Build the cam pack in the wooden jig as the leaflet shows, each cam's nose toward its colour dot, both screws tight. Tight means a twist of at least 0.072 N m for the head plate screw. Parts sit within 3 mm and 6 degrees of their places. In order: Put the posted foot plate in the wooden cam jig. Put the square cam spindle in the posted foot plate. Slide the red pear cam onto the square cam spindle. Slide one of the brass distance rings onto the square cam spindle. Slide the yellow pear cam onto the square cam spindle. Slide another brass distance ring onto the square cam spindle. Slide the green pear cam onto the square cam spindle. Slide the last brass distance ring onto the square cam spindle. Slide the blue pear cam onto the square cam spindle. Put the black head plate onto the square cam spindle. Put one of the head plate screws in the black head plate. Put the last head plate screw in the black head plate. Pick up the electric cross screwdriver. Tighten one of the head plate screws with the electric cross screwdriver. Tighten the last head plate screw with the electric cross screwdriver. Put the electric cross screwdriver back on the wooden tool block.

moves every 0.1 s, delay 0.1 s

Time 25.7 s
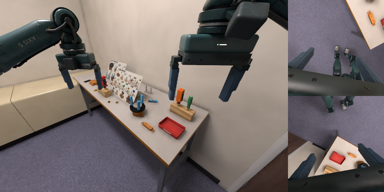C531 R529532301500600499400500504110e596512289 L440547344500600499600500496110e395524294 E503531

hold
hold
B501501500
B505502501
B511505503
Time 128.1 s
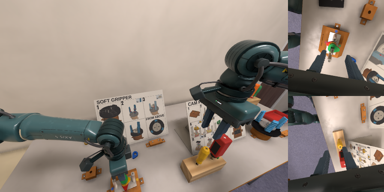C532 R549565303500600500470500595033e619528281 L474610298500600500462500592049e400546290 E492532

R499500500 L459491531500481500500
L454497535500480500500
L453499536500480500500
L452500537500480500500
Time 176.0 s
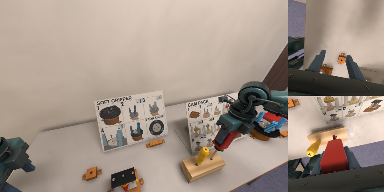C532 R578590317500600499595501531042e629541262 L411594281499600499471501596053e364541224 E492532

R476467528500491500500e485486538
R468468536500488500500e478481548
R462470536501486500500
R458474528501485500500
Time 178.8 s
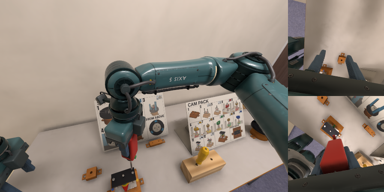C532 R488576296500600500533500594042e561522315 L411594281499600499471501596053e364541223 E492532

R500513499
R500510500
R500506500
hold
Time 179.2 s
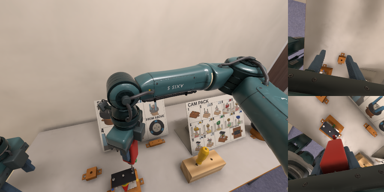C532 R488580296501600500533500594042e560525316 L411594281499600499471501596053e364541223 E492532

R500500500
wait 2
R500500500
R500503500
R500505500
R500507500
hold
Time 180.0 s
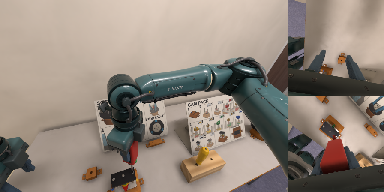C532 R488581296500600500533500594042e560525316 L411594281499600499471501596053e364541224 E492532

R500506501
hold
hold
hold
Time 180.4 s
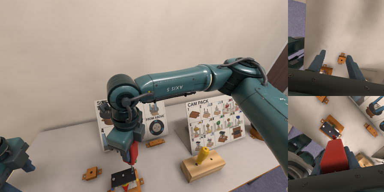C532 R487581296501600500533500594042e560525316 L411594281499600499471501596053e364541224 E492532

R500505500
hold
hold
hold
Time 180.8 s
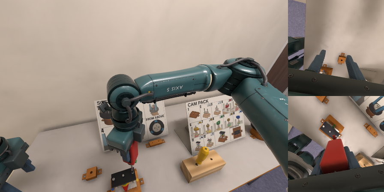C532 R487581296501600500533500594042e560525316 L411594281499600499471501596053e364541224 E492532

R501505500
hold
R500506501
hold
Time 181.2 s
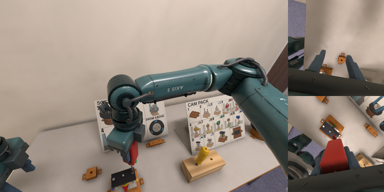C532 R488581296500600500533500594042e560525316 L411594281499600499471501596053e364541224 E492532

hold
hold
hold
hold
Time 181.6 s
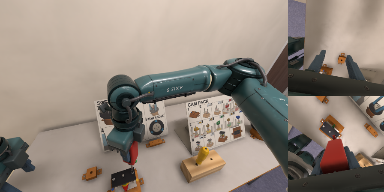C532 R487581296501600500533500594042e560525316 L411594281499600499471501596053e364541224 E492532

hold
hold
hold
R501506500
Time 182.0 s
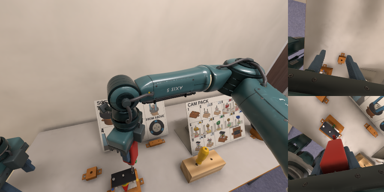C532 R487581296501600500533500594042e560525316 L411594281499600499471501596053e364541224 E492532

hold
hold
hold
hold
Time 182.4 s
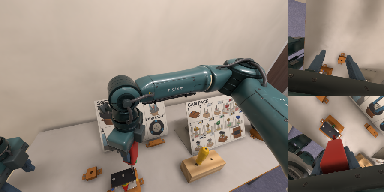C532 R488581296500600500533500594042e561525316 L411594281499600499471501596053e364541224 E492532

hold
hold
R500506500
hold
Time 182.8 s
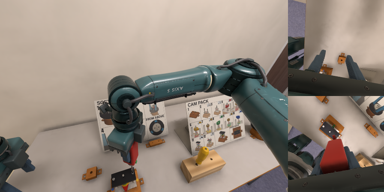C532 R488581296500600500533500594042e561526316 L411594281499600499471501596053e364541224 E492532

hold
hold
hold
hold
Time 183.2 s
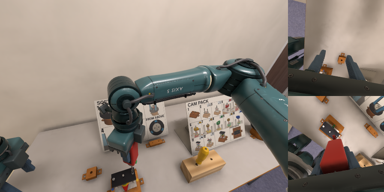C532 R488582296500600500533500595042e560526316 L411594281499600499471501596053e364541224 E492532

hold
R500506501
hold
hold
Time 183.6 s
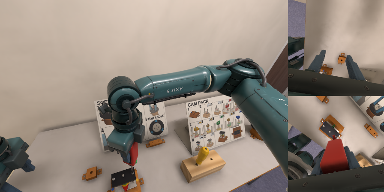C532 R487582296501600500531500595042e560526316 L411594281499600499471501596053e364541224 E492532

R501505501
hold
hold
hold
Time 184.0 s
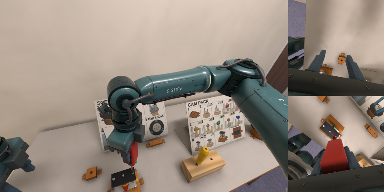C532 R488582296501600500531500595042e560526316 L411594281499600499471501596053e364541224 E492532

hold
R500505500500500500500
R500503500500497500500
R500502500
R500500500
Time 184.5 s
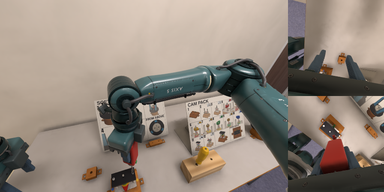C532 R488582296500600500528500596042e560526316 L411594281499600499471501596053e364541224 E492532

R500498500
R500496500
R500493500500501500500
R499490499500502500500
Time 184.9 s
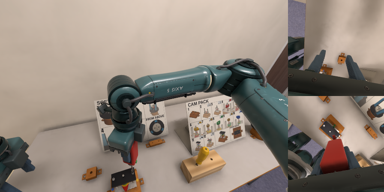C532 R488580296500600500529500596042e560525316 L411594281499600499471501596053e364541223 E492532

R494482498500503500500
R488474497500504500500
R478471493500503500500
R470475490500502500500
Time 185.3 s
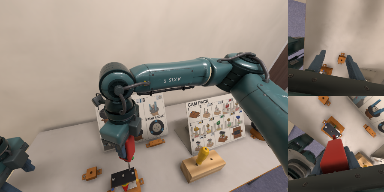C532 R483572294501600500533500594042e555520315 L411594281499600499471501596053e364541224 E492532

R467488490500502500500
R470501491
R479509494500501500500
R489509497
